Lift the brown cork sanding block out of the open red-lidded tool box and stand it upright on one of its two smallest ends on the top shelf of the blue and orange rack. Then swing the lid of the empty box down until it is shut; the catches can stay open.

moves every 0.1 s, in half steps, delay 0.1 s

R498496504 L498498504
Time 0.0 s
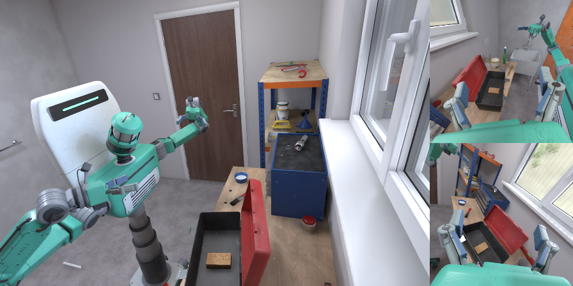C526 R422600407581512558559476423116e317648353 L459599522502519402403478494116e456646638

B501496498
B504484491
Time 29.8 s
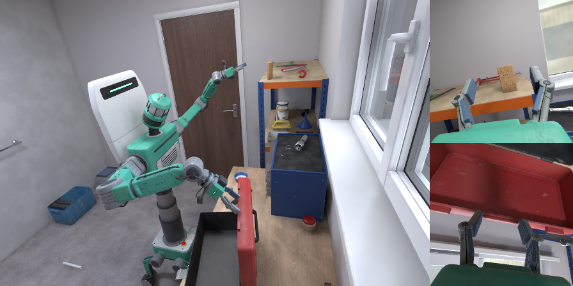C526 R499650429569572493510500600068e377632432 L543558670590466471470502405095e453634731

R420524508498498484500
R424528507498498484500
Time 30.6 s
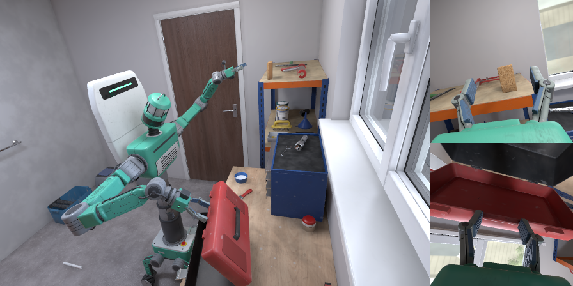C526 R469662432584553492509501600068e340658430 L543558670590466471470502405095e453634731

R449562504501500484500
R452564505500500483500
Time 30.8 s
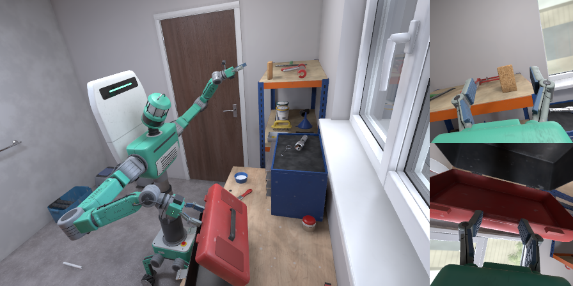C526 R463668432587548492509501600068e332665433 L543558670590466471470502405095e453634731

R456566504500500483500e434546535
R461568503500500483500
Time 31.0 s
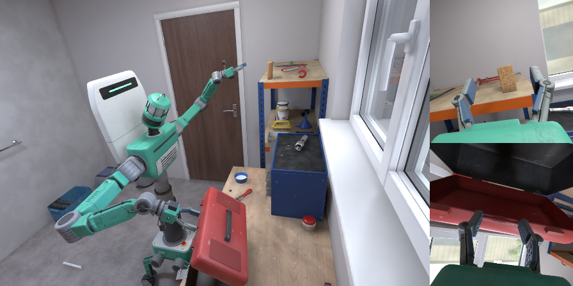C526 R458675432590542491509501600067e325671437 L543558670590466471470502405095e453634731

R466570504500500483500
R471572504500500483500
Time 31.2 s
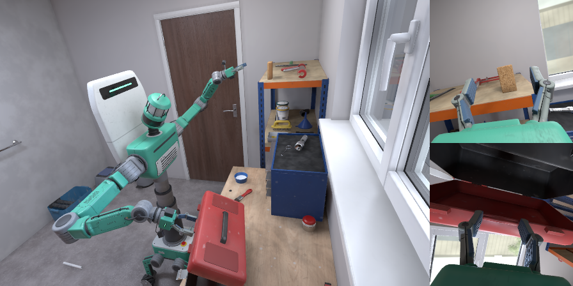C526 R454682433593537491509501600067e319675441 L543558670590466471470502405095e453634731

R478568503500500486500
R483562504500500486500
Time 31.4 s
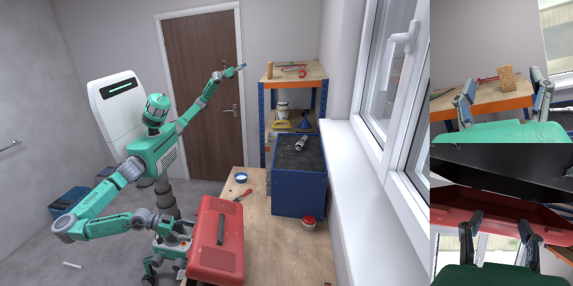C526 R451690433595531491509501600067e315678444 L543558670590466471470502405095e453634731

R490550503501500487500
R492542503500500490500
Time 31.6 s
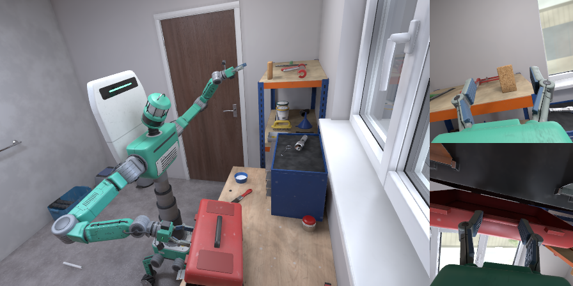C526 R450695433596527491509501600067e314680445 L543558670590466471470502405095e453634731

R495532503500500493500
R497528502500500493500
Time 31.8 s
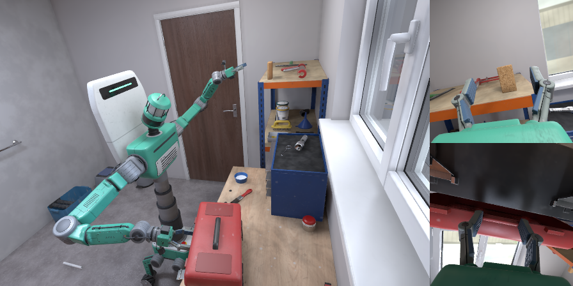C526 R449701433597523491509501600067e313685448 L543558670590466471470502405095e453634731

R497516502
hold
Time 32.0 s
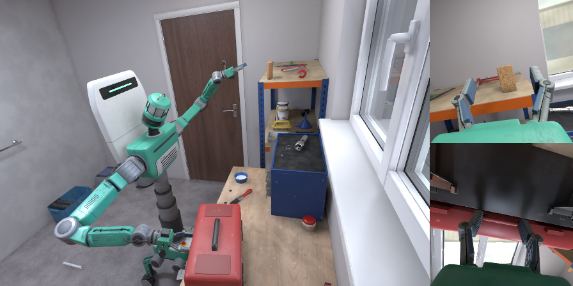C526 R449704433598520491509501600067e312687449 L543558670590466471470502405095e453634731

hold
hold
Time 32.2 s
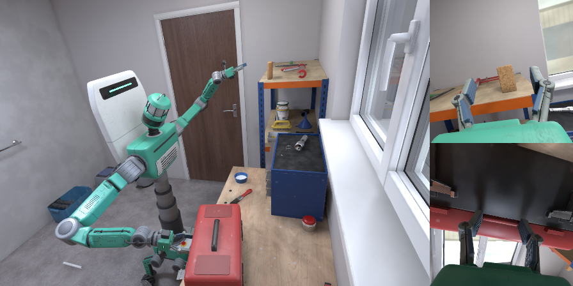C526 R449704433598520491509501600067e312687449 L543558670590466471470502405095e453634731

R498496501502500499530
hold
hold
